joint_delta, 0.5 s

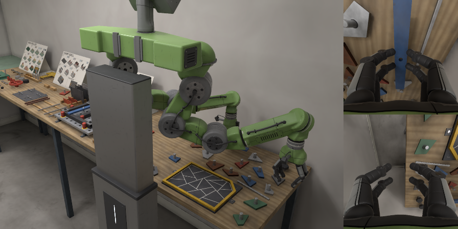R joints 58 -29 88 55 116 152 -31, 278 -517 156, 0 0 -100, 2 100 0, 38, tips 19 -27 146, 18 27 146, -18 27 146, -18 -27 146. L joints -32 25 40 27 37 -112 -107, 544 -100 53, 0 -1 -100, 100 7 0, 22, tips 18 19 146, 18 -19 146, -18 -19 146, -18 19 145. Torso joints 792. Base. Camera -758 -808 873, 69 59 -41, 65 -76 0

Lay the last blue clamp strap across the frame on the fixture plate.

R500500499501500500500501t500500500i500500500m500500500r500500500 L575288779551609314643485t500479491i500529486m500530485r500471486 B500500500
